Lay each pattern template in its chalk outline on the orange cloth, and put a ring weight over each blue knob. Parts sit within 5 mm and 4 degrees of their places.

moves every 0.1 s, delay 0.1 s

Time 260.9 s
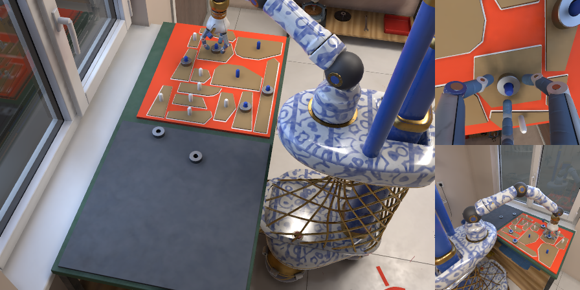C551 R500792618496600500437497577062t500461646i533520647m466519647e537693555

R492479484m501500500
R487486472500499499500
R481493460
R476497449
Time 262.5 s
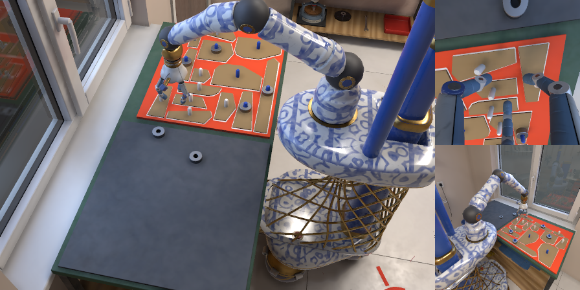C551 R460786533499600500434500575062t500461646i534520647m467519647e523681503

R475501445500499500500
R477501450
R481501460
R487500472499499500500
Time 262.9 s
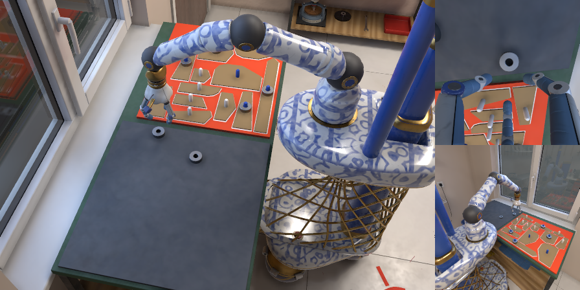C551 R450787511500600500433500574062t500461646i534520647m467519647e520687493

R493500484
R497500493
hold
hold
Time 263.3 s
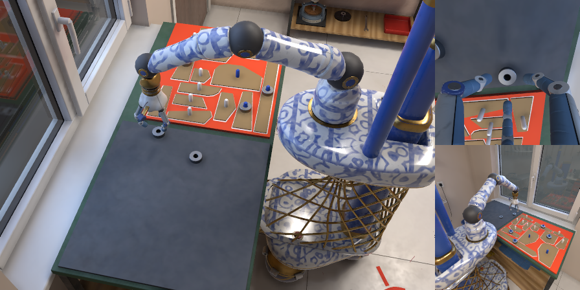C551 R448787507500600500432500574062t500461646i534520647m467519647e519689492

hold
hold
R501512501t500502500i498498500m502498500
R501525500t500505500i496497500m504497500
R501528500e493516496
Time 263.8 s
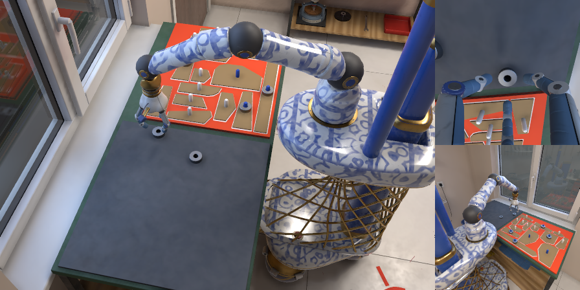C551 R449792507500600499432500574057t500463646i532518647m468518647e518691492

R501521500t500505500i496498500m504498500e495513496
R500513500t500504500i496498500m504498500e497508499
R500509500t500504500i496498500m504498500
R500504500t500504500i496498500m504498500
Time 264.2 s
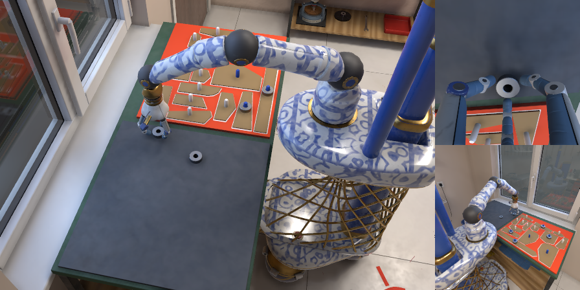C551 R449799507500600499432500574046t500469646i527516647m473515647e516695491

Rt500504500i496498500m504498500
Rt500504500i496498500m504498500
Rt500504500i499499500m501499500
Rt500503499i495497498m505497498
Rt500509497i487493495m513493495
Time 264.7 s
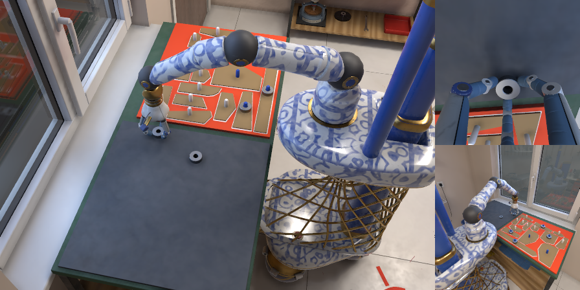C551 R449799507500600499432500574040t500473647i525514647m475514647e516695491

R500498500t500514494i480489491m520489491
R500490500t500515494i479488490m521488490
R501480501i480489490m520489490
R504472504t500515494
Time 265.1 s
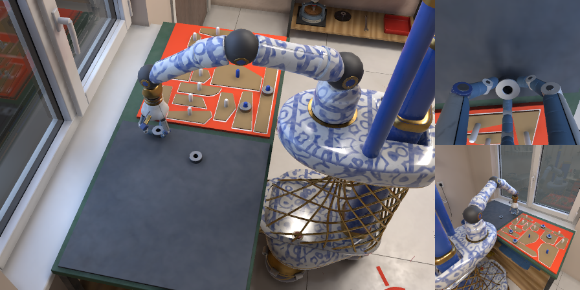C551 R449795507500600499432500574037t500474646i524513646m477513646e517693491

R508471509
R518478518
R528487529
R539494539
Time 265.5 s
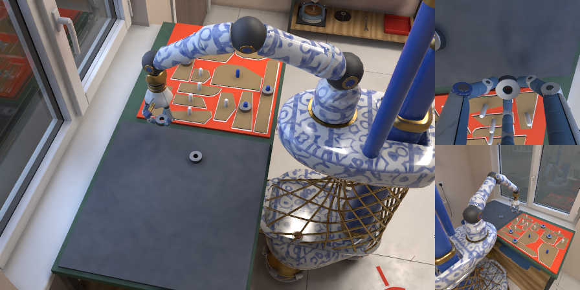C551 R456786515499600499432500574037t500474646i524513646m477513646e522683494

R546497546
R548499548
R549499549501499499500
R548499549
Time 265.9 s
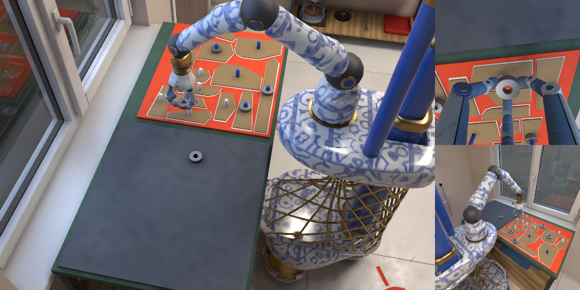C551 R476786534499600499432500573037t500474646i524513646m477513646e530672504

R548499549
R548499549
R548499549
R549499549e514492528
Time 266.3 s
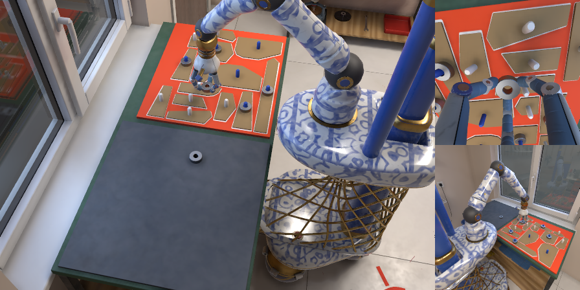C551 R496786555499600500432500573037t500474646i524513646m477513646e537666516

R548499548e514494528
R544499544500499499500e514497527
R539500539e513499525
R530500529e510500519
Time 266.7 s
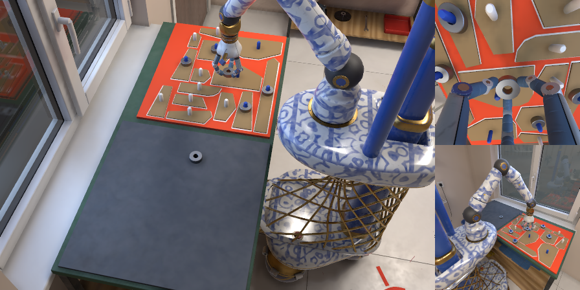C551 R513786572500600500431500572037t500474646i524513646m477513646e542664525

R519499519e506500512
R509499509e502500505
Re500500501
Ri480490490m519488490
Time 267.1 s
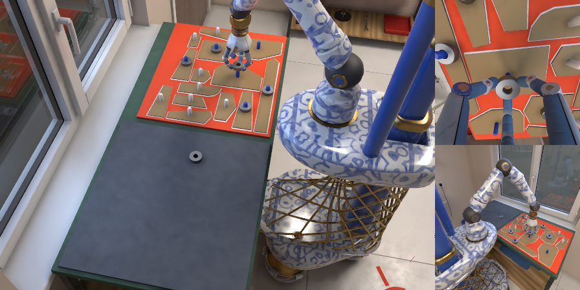C551 R521786579500600500431500572037t500474646i524513646m477513646e545664531

hold
R500500500
R500502500500500501500
R500505501499500502500
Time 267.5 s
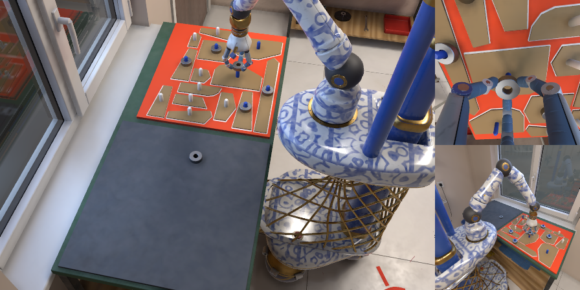C551 R520787579500600500431500572037t500474646i523513646m477513646e545664532

R500506501
R500508500
R500512499
R501516500
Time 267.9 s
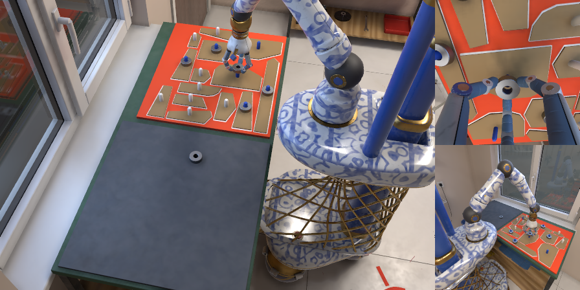C551 R520790579499600499431500572037t500474646i523513646m477513646e544665534

R501516501
R500514500
R500510499
R500506500
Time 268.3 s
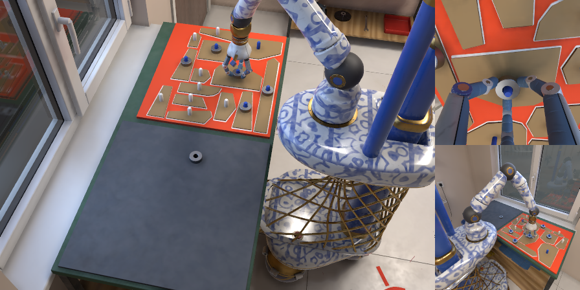C551 R520797579499600499431500572037t500474646i523513646m477513646e542669537

hold
hold
hold
R500501500t500512496i485492494m515492494
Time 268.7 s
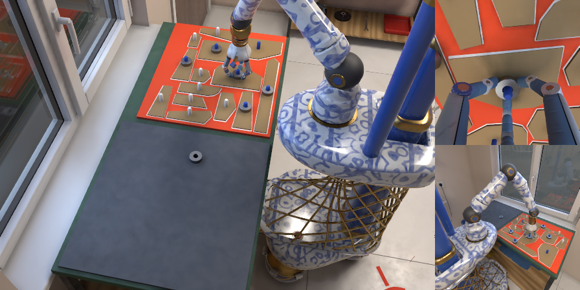C551 R520798579499600499431500572037t500474646i523513646m477513646e542670537

R501502500t500504498i495497498m505497498
Rt500499500i501500500m499500500
Rt500498500i501500500m499500500
Rt500498500i501501500m498500500
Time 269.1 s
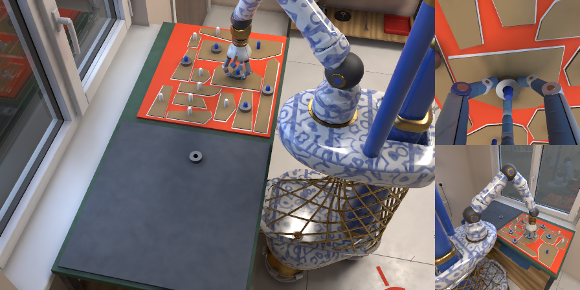C551 R521798580499600499431500572041t500472646i525514646m475514646e542670538

R500499500t500498500i501501500m498501500
R500490499t500495500i504503500m495503500
R499481499t500491500i508505500m492505500
R498476496i507504500
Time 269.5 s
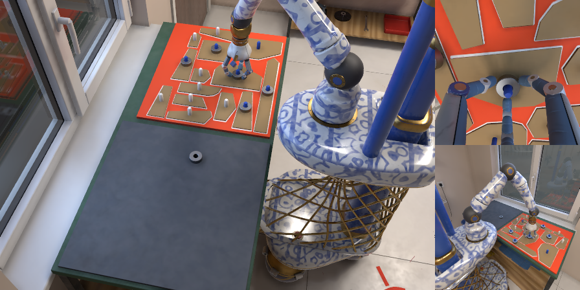C551 R520794579499600499431500572051t500466646i529517647m471516646e543667536

R496476491i504502500
R491482478
R487489465
R482495453
